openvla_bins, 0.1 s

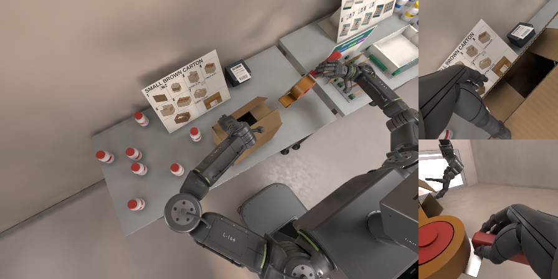R 484 -295 886, -90 -7 44, -44 6 -90, 16, tips 13 21 104, 22 49 105, 4 50 105, -10 51 102, -23 51 92. L 93 -44 829, 7 32 94, 40 86 -32, 81, tips 13 10 103, 18 -89 104, 4 -89 106, -11 -90 102, -23 -87 86. Base. Camera 1061, -8 -32 -95

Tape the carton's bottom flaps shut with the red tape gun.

127 130 130 128 128 128 2 128 128 128 128 129 129 128 128 128 128 128 128 128 128 128 128 129 131 128 128 128 225 128 124 128 128 132 128 128 132 127 128 132 128 128 131 130 128 128 128
